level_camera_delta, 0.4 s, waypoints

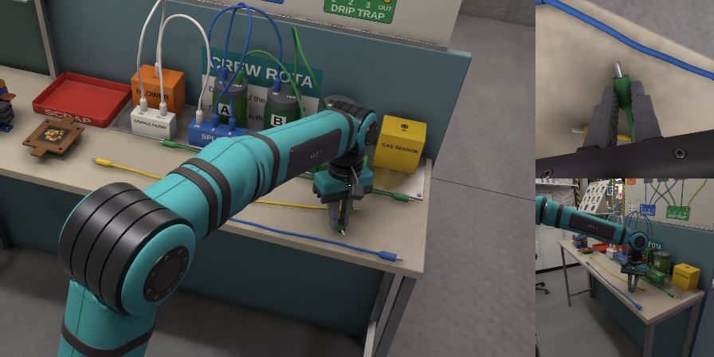R 208 838 814, 5 99 -14, -93 0 -36, 14. Camera 860, 5 67 74, 100 -7 0

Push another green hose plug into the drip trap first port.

R470470480510524502486
